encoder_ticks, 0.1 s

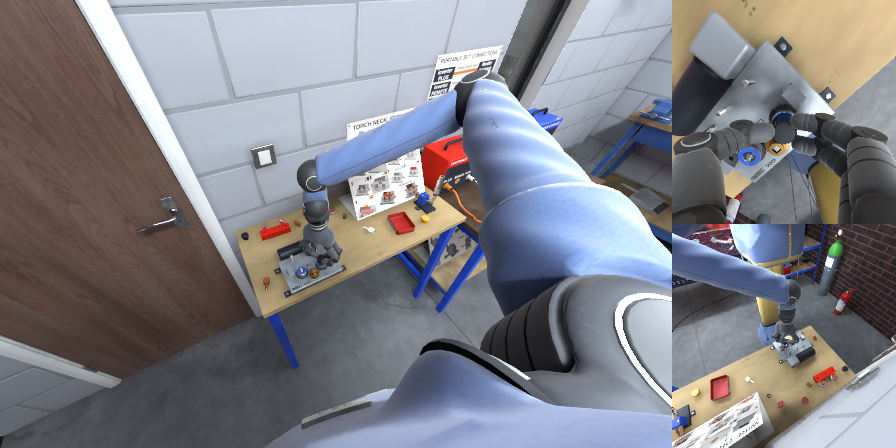R joints 94 42 -118 116 -66 -9 -61, 635 -228 74, 0 -1 -100, -74 -67 1, 19, tips 0 -23 158, 15 17 161, -15 20 160. Torso joints 819. Base. Camera 130 -43 815, 62 -30 -72, -44 -90 0
3115,2527,703,3366,1295,1950,1354,19,0,-23,158,15,17,161,-15,20,160,819,0,0,2048

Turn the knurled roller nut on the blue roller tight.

3096,2534,730,3366,1279,1941,1640,4,0,-8,150,15,3,153,-15,4,153,819,0,0,2048
